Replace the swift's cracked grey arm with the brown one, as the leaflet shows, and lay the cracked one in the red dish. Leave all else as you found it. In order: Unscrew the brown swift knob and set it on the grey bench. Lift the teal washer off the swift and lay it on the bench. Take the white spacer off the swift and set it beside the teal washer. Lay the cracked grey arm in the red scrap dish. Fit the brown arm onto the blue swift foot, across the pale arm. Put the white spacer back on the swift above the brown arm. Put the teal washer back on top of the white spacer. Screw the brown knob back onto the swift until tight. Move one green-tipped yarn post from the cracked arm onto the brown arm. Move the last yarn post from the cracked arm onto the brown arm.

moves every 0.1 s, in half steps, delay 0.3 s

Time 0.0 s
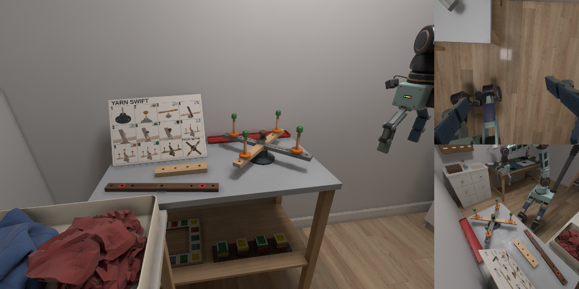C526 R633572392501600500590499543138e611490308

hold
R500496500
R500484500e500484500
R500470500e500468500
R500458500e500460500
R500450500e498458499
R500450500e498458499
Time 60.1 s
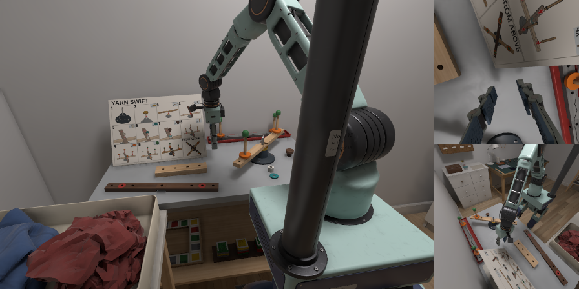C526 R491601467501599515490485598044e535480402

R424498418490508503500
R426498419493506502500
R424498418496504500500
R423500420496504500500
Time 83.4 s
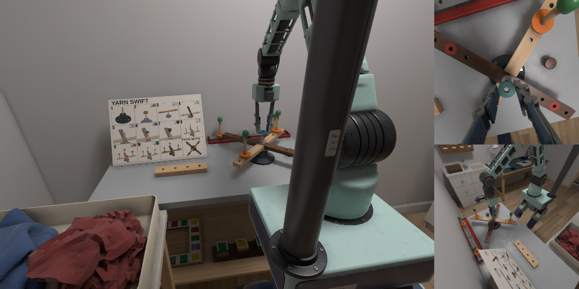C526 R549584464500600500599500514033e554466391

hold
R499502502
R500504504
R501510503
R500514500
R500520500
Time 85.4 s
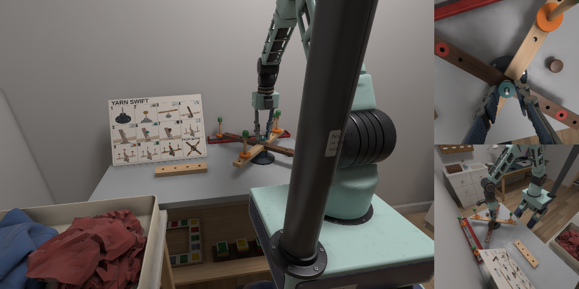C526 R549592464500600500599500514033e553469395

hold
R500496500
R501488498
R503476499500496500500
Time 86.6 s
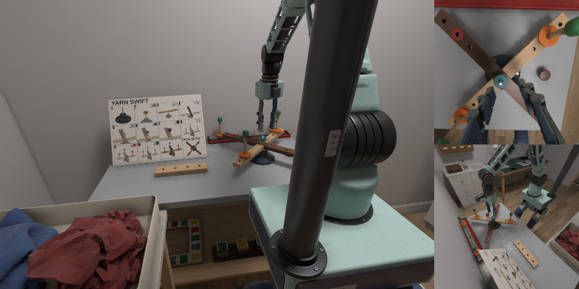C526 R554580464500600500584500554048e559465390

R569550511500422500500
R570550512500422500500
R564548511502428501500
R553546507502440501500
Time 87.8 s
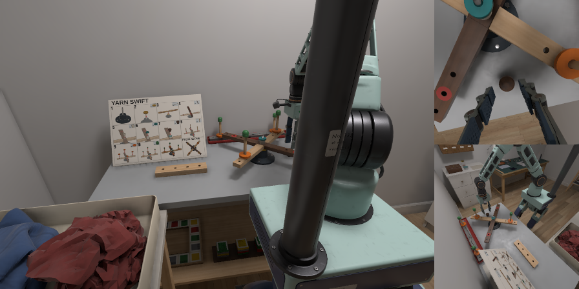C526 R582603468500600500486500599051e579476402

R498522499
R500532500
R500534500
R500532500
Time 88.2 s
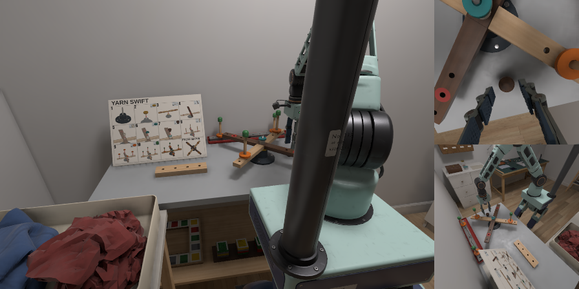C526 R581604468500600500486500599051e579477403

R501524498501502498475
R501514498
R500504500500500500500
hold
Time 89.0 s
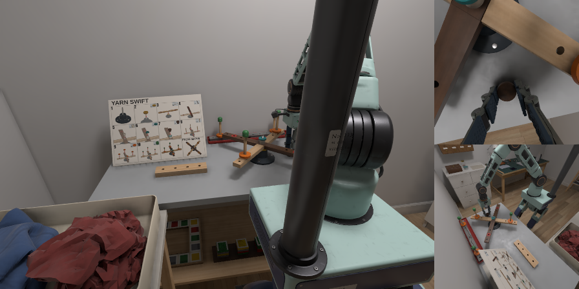C526 R581612468500600500486500599033e579481407

hold
R500500500500500500500
hold
R500492500500498500500
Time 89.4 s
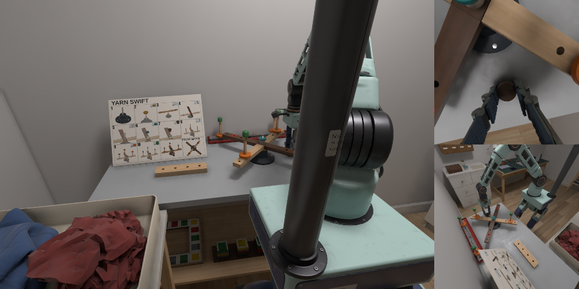C526 R581612468500600500486500599033e579481407

R498480499500496500500
R488460498500480500500
R474440495500452500500
R462422494500432500500
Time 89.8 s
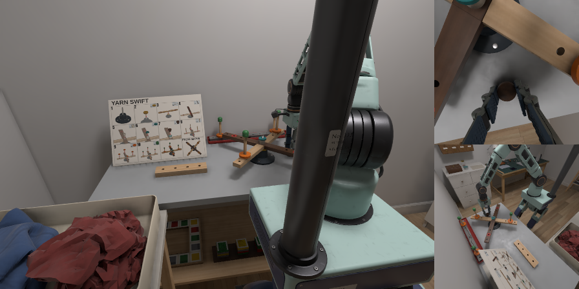C526 R581611468500600500485500599033e579479406

R450416496499424502500
R443422498499420502500
R437432497499418502500
R438448496500416500500
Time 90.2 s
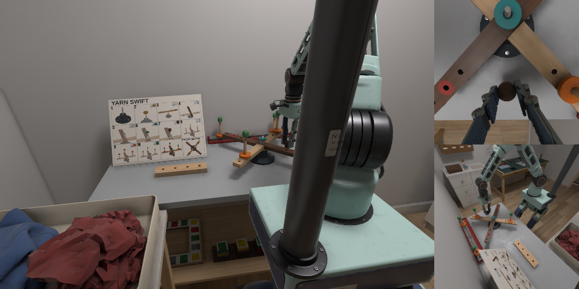C526 R575597467501600501449500586033e579472397

R439462492500416500500
R442470491500418500500
R445476492499422502500e493496495
R453486493499432502500
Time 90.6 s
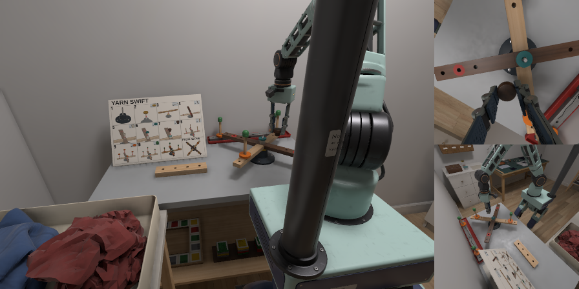C526 R562584466501600501408500540033e578468392

R466496494499450502500
R481506495500468500500e512508509
R492514499e517510511
R498514499
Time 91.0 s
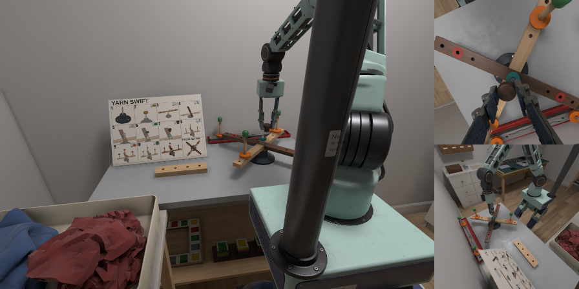C526 R551579464500600500401500486033e577468392

R500508500499500502500
R500502500
hold
hold
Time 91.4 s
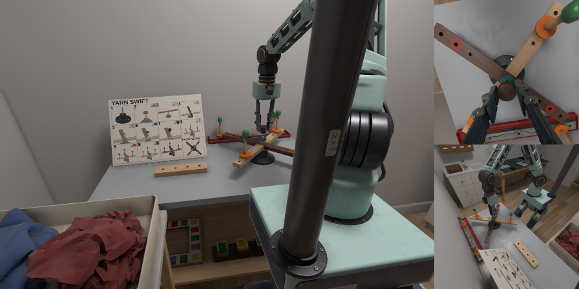C526 R549582464500600500403500477033e579469393

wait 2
R498504499
R498508499
R500512500
R502512501
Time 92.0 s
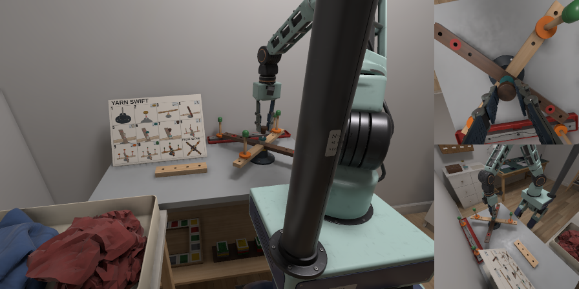C526 R549582464500600500403500477033e579469394

R500512500
R500510500
R500510500
R500512500
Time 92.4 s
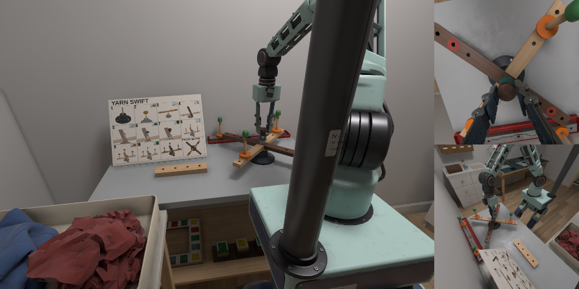C526 R549584464500600500403500477033e579470395

R500500500
hold
hold
hold
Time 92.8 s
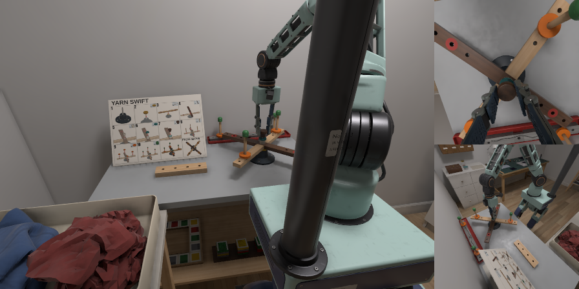C526 R549586464500600500403500477033e579471395

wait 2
R500500500500508500500
R500500500500548500500
R500500500498592499500
R499500502498612499500
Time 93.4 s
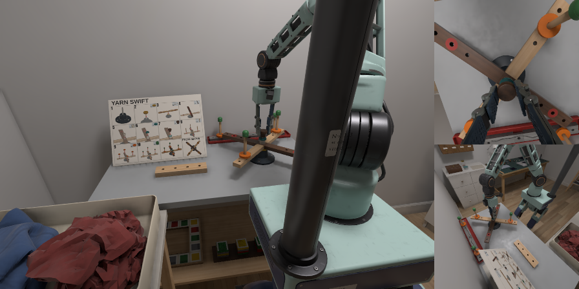C526 R549586464500600500403500477033e579470395

R500500500498616499500
R502500501499616497500
R502500501499616497500
R502500501498616499500
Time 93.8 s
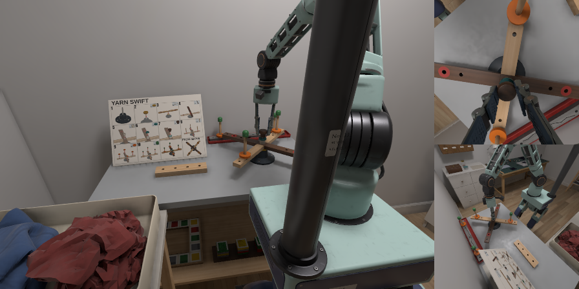C526 R549586464500600500410500543033e573469394

R502500501498616499500
R502500501498614499500
R502500501498616499500
R502500501498616499500
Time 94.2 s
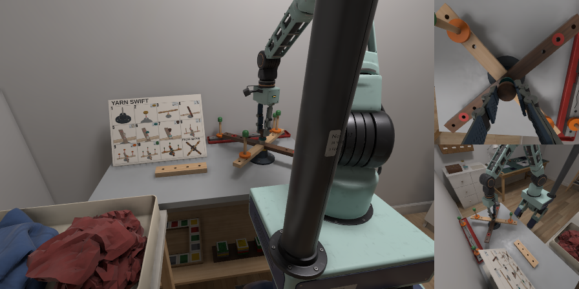C526 R549586464499600500475499597033e567467393

R504500501498614499500
R504500501498614499500
R504500501498616499500
R502500501498614499500
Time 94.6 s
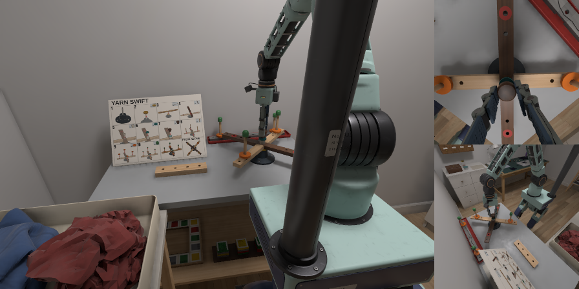C526 R549586464500600501558499582033e560467392

R503500499498616499500
R503500499500616500500
R503500499500616500500
R502500501500616500500
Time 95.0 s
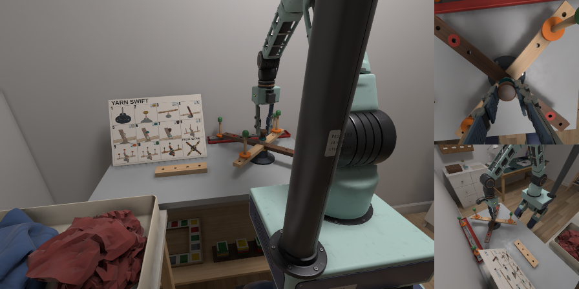C526 R549586464500600500600500509033e555467392

R502500501500614500500
R502500501500614500500
R502500501500616500500
R502500501500614500500
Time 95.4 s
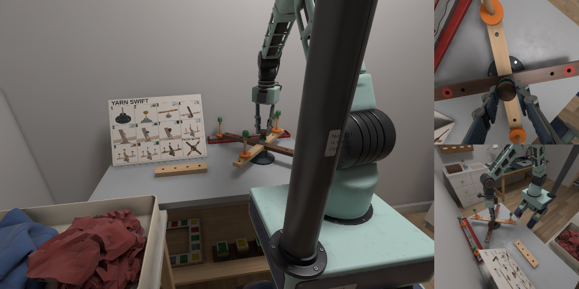C526 R549586464500600500571500429033e549467392

R502498501501616498500
R502498501501616498500
R502498501503614499500
R504498501501614498500
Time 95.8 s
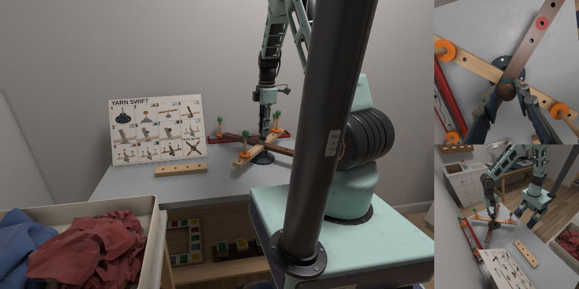C526 R549586464500600500492499400033e542468391

R503498503501616498500
R503498503501616498500
R503498503501608498500
R503498503501568498500
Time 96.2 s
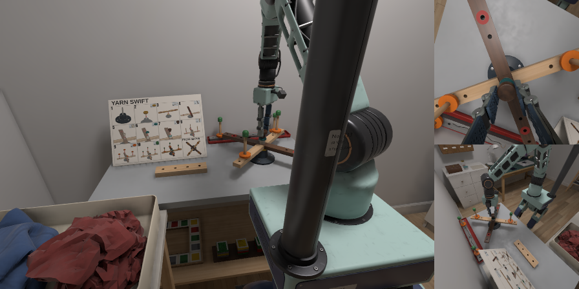C526 R549586464499600499418499442033e536470391

R503498503501524498500
hold
R503498503501500498500
hold
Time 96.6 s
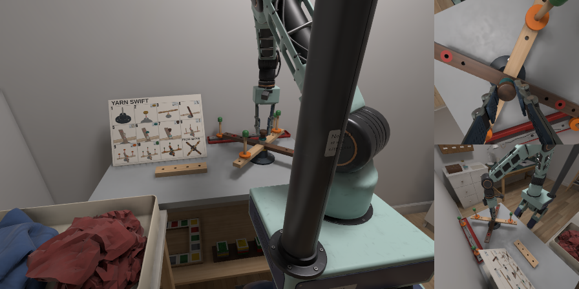C526 R549586463499600499400499501033e531472391

R500500500500500500500
hold
hold
hold
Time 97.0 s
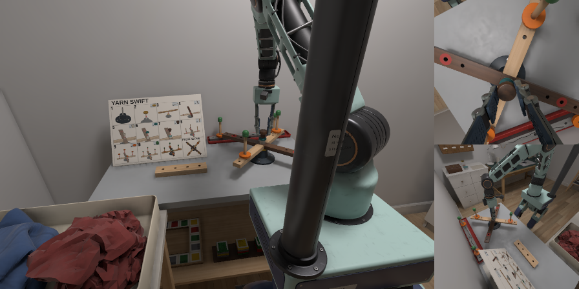C526 R549586463499600499400499502033e531472391

R502498501501496498512
R503498503501488498500
R503498503501450498500
R502500501500408500500
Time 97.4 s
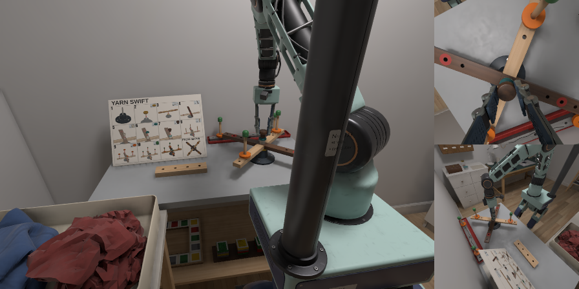C526 R549586463499600499400499501033e531472390

R500500500500388500500
R501500498500386500500
R498500499500384500500
R500500500500384500500
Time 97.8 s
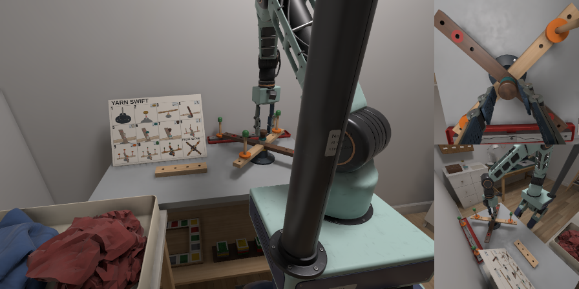C526 R549586464500600500416500446045e536470391

R500500500498386499500
R500500500498386499500
R498502499499384502500
R500500500499386502500
